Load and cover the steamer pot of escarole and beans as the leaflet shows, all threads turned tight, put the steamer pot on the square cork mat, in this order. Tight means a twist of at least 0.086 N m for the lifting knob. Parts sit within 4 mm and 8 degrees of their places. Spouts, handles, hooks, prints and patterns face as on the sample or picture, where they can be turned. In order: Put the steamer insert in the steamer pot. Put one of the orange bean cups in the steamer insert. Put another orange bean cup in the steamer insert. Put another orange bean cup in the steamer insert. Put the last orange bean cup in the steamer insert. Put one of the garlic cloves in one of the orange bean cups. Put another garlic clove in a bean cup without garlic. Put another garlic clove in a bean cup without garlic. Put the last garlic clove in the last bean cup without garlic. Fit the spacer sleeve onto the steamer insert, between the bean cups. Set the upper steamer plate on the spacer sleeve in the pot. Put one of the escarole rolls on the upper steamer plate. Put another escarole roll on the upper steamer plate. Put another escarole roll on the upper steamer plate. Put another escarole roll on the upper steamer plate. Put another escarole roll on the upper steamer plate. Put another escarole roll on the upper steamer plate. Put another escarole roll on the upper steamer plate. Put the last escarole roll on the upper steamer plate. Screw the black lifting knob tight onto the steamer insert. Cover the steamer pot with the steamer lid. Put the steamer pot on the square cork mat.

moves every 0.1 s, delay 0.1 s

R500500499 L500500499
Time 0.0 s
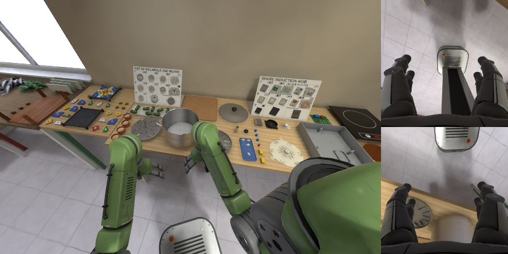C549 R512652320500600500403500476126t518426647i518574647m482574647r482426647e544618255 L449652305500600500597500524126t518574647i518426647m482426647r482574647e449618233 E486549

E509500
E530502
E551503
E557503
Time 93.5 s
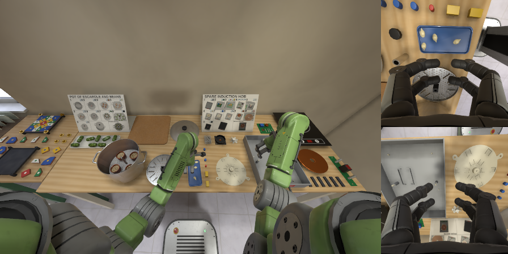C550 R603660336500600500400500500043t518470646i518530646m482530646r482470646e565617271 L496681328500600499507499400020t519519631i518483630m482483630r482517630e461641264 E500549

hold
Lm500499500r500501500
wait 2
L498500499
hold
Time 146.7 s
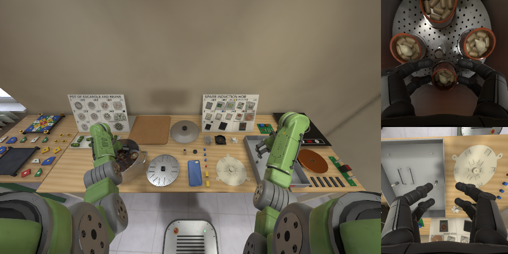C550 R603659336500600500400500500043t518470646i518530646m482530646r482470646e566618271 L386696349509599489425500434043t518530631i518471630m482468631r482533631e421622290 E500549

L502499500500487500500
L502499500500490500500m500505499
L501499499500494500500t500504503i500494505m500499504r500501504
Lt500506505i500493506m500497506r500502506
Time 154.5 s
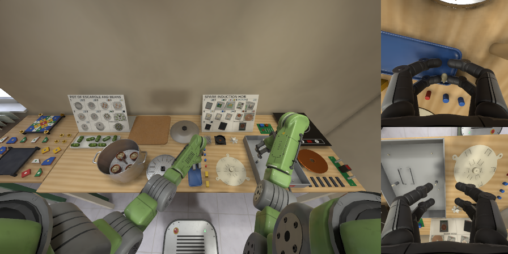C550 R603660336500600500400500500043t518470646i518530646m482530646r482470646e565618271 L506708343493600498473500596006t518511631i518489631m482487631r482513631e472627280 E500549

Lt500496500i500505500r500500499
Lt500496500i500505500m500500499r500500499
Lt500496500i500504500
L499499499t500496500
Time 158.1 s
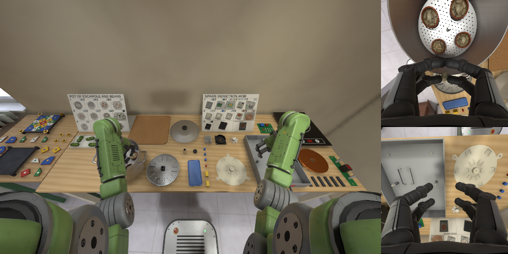C550 R603658336500600500400500500043t518470646i518530646m482530646r482470646e566616272 L407664333494600502530500595000t518508630i518495630m482488631r482513631e441616263 E500549

L475525496
L489537498501502501500
L497542499
L500540499r500495498
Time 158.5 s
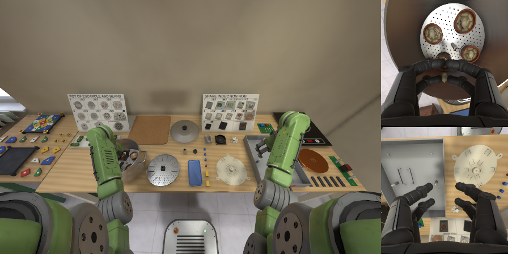C550 R603658336500600500400500500043t518470646i518530646m482530646r482470646e566616271 L400679333494600502535500594000t518508630i518495630m482488631r482513631e440622263 E500549

L501531499
L501519499
L500509499
hold
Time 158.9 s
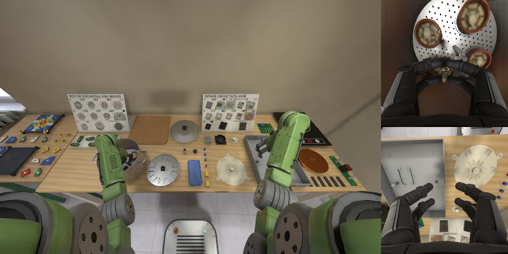C550 R603658336500600500400500500043t518470646i518530646m482530646r482470646e566616271 L400689333494600502535500594000t518508630i518495630m482488631r482513631e440626263 E500549

hold
hold
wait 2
L501499498
hold
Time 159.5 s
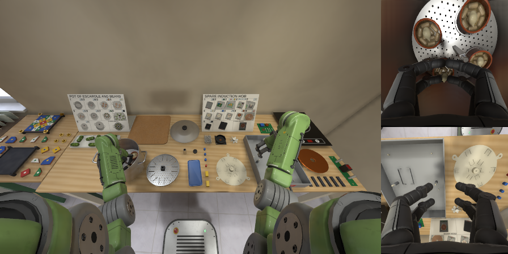C550 R603658336500600500400500500043t518470646i518530646m482530646r482470646e566616271 L400688333494600503534500594000t518508630i518495630m482488631r482513631e440626262 E500549

L501500499
hold
hold
L500504499
L499509498
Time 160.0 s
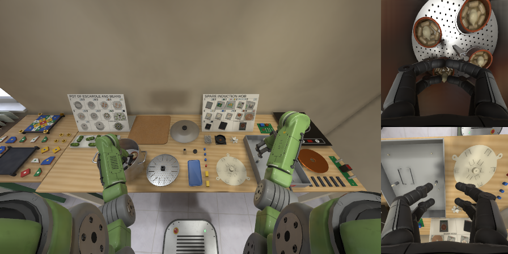C550 R603658336500600500400500500043t518470646i518530646m482530646r482470646e566616272 L400689333494600503534500594000t518508630i518495630m482488631r482513631e440627262 E500549

L499510498
L500509498499499501500
L500508499
L500506499500500500500
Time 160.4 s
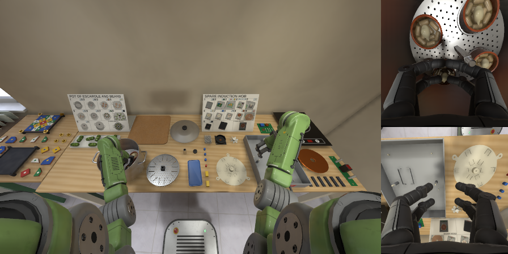C550 R603658336500600500400500500043t518470646i518530646m482530646r482470646e566616272 L400693332493600502534501594000t518508630i518495630m482488631r482513631e440628263 E500549

L500503499t500501500i500499500m500502499r500497499
L500501499t500505500i500493500m500499499r500500499
Lt500508500i500490500m500497499r500502499
Li500491500m500497500r500503500
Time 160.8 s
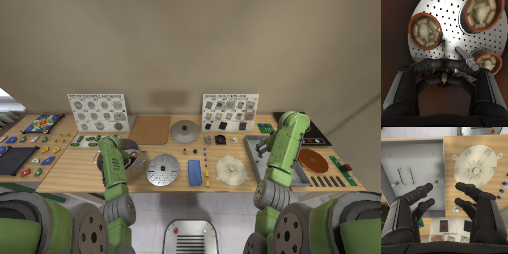C550 R603658336500600500400500500043t518470646i518530646m482530646r482470646e566616272 L400695332493600502534501594006t518512630i518490630m482487630r482513630e440628263 E500549

Lt500503500
Li500498500r500503501
Lm500498501r500503501
L500499499r500503501
L500496499r500503501
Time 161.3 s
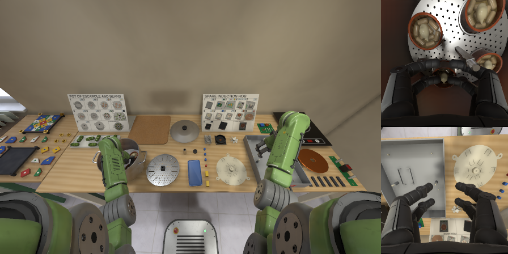C550 R603658336500600500400500500043t518470646i518530646m482530646r482470646e566616272 L400694332493600502534501594014t518515630i518485630m482485631r482515630e440628263 E500549

L500493500500501500500t500503500i500497500m500496500r500505501
L500492501500506500500t500508500i500492500m500492500r500508500
L499493502500511500500m500493500r500506500
L499494502499515501500
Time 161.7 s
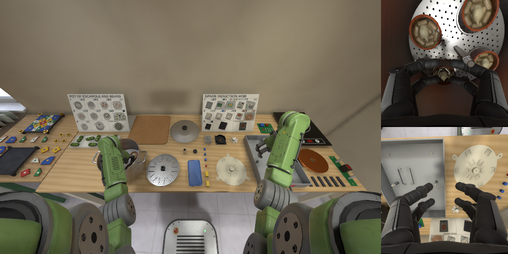C550 R603658336500600500400500500043t518470646i518530646m482530646r482470646e566616271 L400692333493600502542501591026t518521630i518479630m482479631r482522631e440627263 E500549

L499495503499518501500t500501500i500499500m500499500r500500499
L501497503500518501500t500505501i500495500m500495500r500505500
L502497502502518501500t500510501i500490501m500490501r500510501
L503498500503518502500t500513507i500486507m500486506r500514507
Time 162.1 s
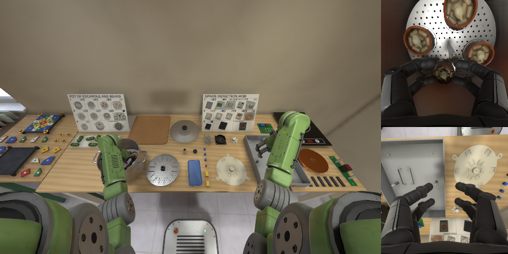C550 R603658336500600500400500500043t518470646i518530646m482530646r482470646e566616271 L400690334493600503562502579033t518525631i518476631m482476631r482524630e440626263 E500549

L504499499504517502500t500510506i500489506
L504500498504514502500t500505504
L502499499503511502500
L501499499502506501500
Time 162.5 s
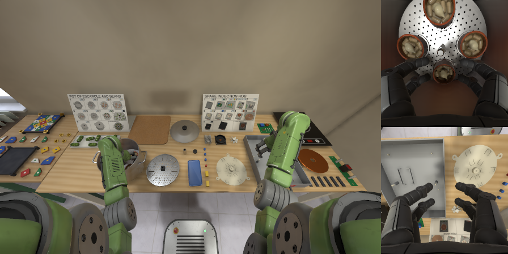C550 R603658336500600500400500500043t518470646i518530646m482530646r482470646e566616272 L402690335491599510579501562057t518536637i518464637m482463637r482537637e442627259 E500549

L500499500501502500500
hold
hold
L500503498
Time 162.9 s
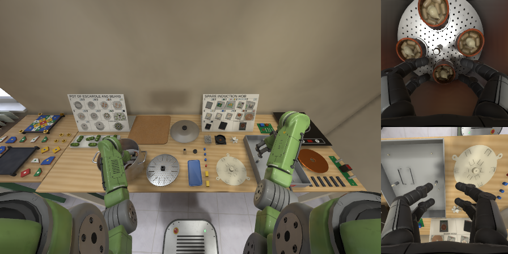C550 R603659336500600500400500500043t518470646i518530646m482530646r482470646e566616271 L402690335491599512581500559057t518536636i518463637m482463637r482537637e442627258 E500549

L500506498t500500501
L500508499
L499509499
L499508499
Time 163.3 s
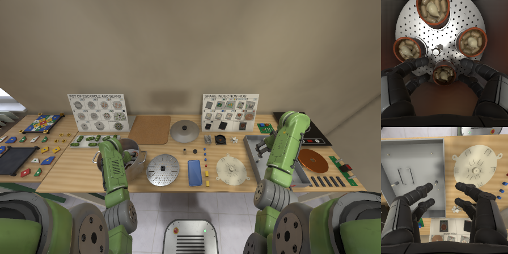C550 R603658336500600500400500500043t518470646i518530646m482530646r482470646e566616272 L402693335491599512581500559057t518536637i518463637m482463637r482537637e442628259 E500549

L500506499
L500504499
hold
hold
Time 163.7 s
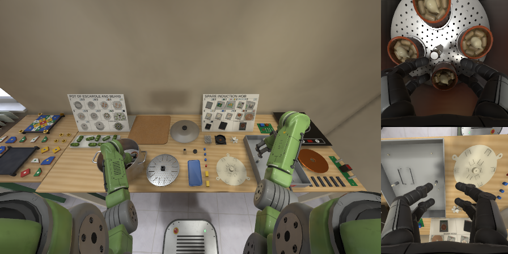C550 R603658336500600500400500500043t518470646i518530646m482530646r482470646e566616272 L402695335491599512581500559057t518536637i518463637m482463637r482537637e442629259 E500549

Lt500498497i500503496m500503496r500497496
Lt500495493i500505494m500505494r500495493
Lm500505494
Li500504497m500504497r500496497
Lm500499501r500501501
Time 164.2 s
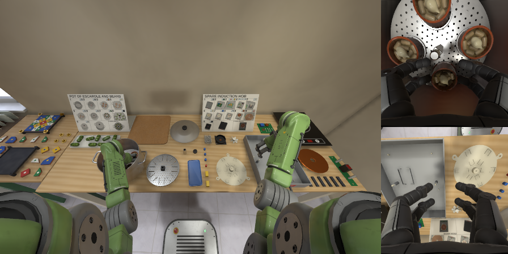C550 R603658336500600500400500500043t518470646i518530646m482530646r482470646e566616271 L402696335491599512581500559046t518531631i518469631m482467631r482533631e442629258 E500549

hold
Lt500500502m500502500r500498500
Lt500500503i500505499m500507497r500493497
Lt500497501i500508497m500510495r500489495
Lt500496500i500509497m500511495r500489495
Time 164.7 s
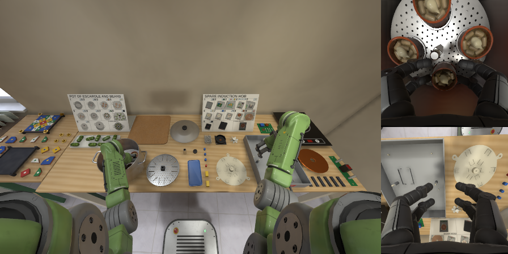C550 R603658336500600500400500500043t518470646i518530646m482530646r482470646e566616272 L402695335491599512581500559042t518531633i518473630m482468631r482532631e442629259 E500549

Lm500510496
Lr500490497
Lt500502499i500492503m500502500r500498500
L500499499500498500500
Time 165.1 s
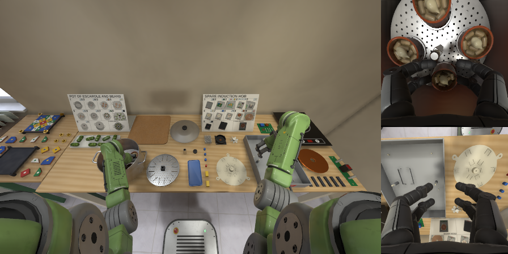C550 R603658336500600500400500500043t518470646i518530646m482530646r482470646e566616271 L402695335491599512581500559034t518528632i518478628m482468631r482532631e442629258 E500549

L499499498500495500500m500503500r500497500
L499499498500491500500m500504499r500496499
L499499497500487500500m500505499
L498499497500485500500r500495499
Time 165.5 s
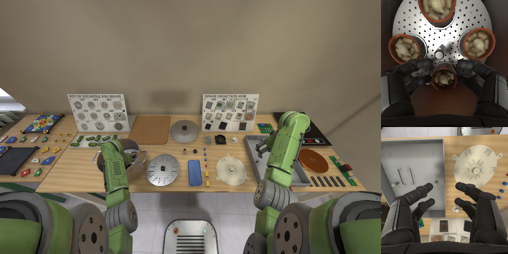C550 R603658336500600500400500500043t518470646i518530646m482530646r482470646e566616271 L401695334490599511572500569044t518530631i518471631m482467631r482533631e442629259 E500549

L498499497500485500500m500506499
L499499497500489500500m500506498r500494498
L499499498500493500500t500503501i500497502m500503500r500497500
Lt500506506i500493506m500499505r500500505
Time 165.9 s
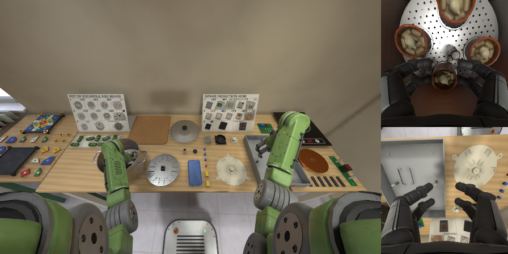C550 R603658336500600500400500500043t518470646i518530646m482530646r482470646e566616271 L401695333488599509560500580044t518530631i518470631m482468632r482533631e442630259 E500549

Lm500498506r500501506
Lm500498506r500502506
Lt500502501
Lm500498500r500502500
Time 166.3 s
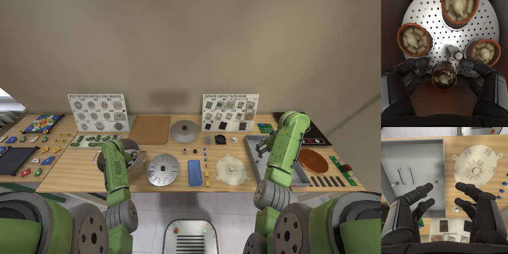C550 R603658336500600500400500500043t518470646i518530646m482530646r482470646e566616272 L401695334488599509559500581056t518535637i518463637m482465638r482535638e442630259 E500549

L500500499t500501499
L500494499
L500488499m500499499r500501499
L500486499t500500501
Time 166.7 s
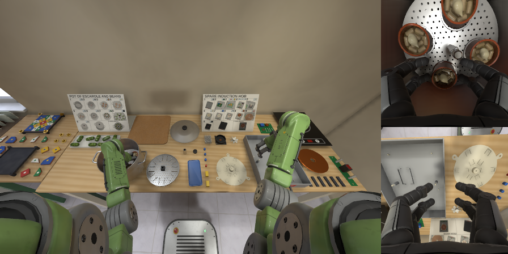C550 R603658336500600500400500500043t518470646i518530646m482530646r482470646e566616271 L401692333488599509559500581057t518536636i518463637m482464637r482536637e442629259 E500549

L500487499
L500492499
L500497499
hold
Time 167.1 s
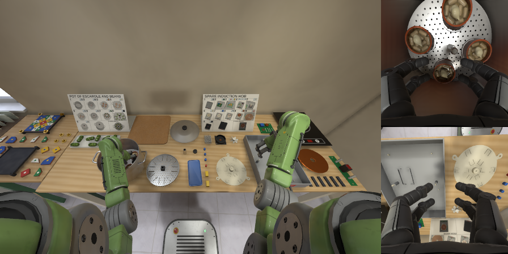C550 R603658336500600500400500500043t518470646i518530646m482530646r482470646e566616272 L401689333488599509559500581057t518536637i518463637m482463637r482536637e442628259 E500549

hold
L499493499
L499484499
L499471501
L497459502
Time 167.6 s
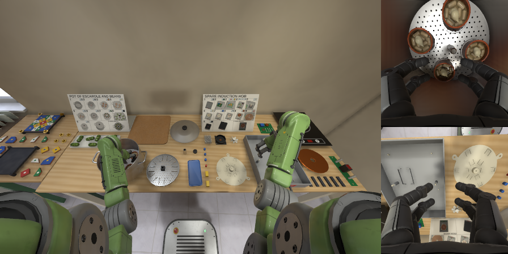C550 R603658336500600500400500500043t518470646i518530646m482530646r482470646e566616271 L401685333488599509559500581057t518536637i518463637m482463637r482536637e442626259 E500549

L498454501
L499456500
L500466500
L500479499
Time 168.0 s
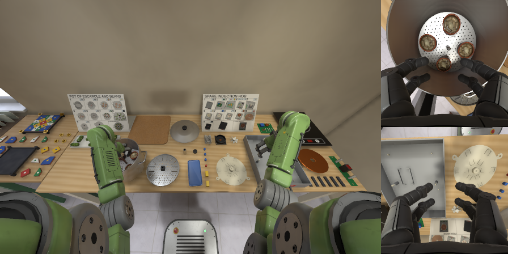C550 R603658336500600500400500500043t518470646i518530646m482530646r482470646e566616272 L400666335488599509559500581057t518536637i518463637m482463637r482536637e441619261 E500549

L500490499
hold
hold
hold
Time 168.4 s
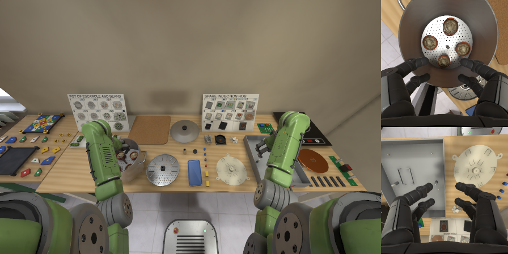C550 R603658336500600500400500500043t518470646i518530646m482530646r482470646e566616271 L400662334488599508559500581058t518537637i518463637m482463637r482537637e441618262 E500549

Lt500502501i500498501m500499501r500502501
Lt500511507i500490507m500490507r500510507
Lt500521510i500477511m500477511r500524511
Lt500530508i500470509m500470509r500530509
Lt500526504i500474504m500474504r500526504
Lt500516500i500484500m500484500r500516500
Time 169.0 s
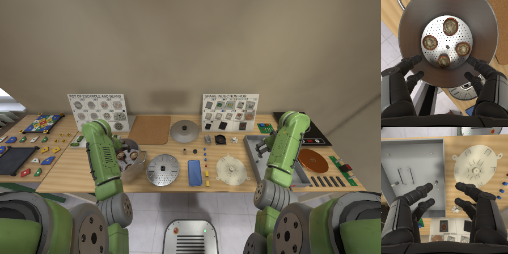C550 R603658336500600500400500500043t518470646i518530646m482530646r482470646e566616272 L400662334488599508559500581109t518562647i518437648m482437648r482563647e441618262 E500549

Lt500507499i500493499m500493499
hold
hold
L506500500500501500500t500494500i500503500m500503500r500496500
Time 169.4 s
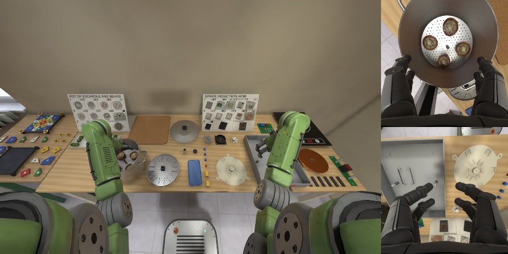C550 R603658336500600500400500500043t518470646i518530646m482530646r482470646e566616271 L400662334488599509559500581126t518574647i518426647m482426647r482574647e441618262 E500549

L514500502499503499500t500487500i500509500m500509500r500491500
L526501505498507499500i500512500m500512500r500489500
L538502508498510499500t500491500i500511500m500511500r500490500
L547502510498511499500t500494500i500511500m500511500r500490500
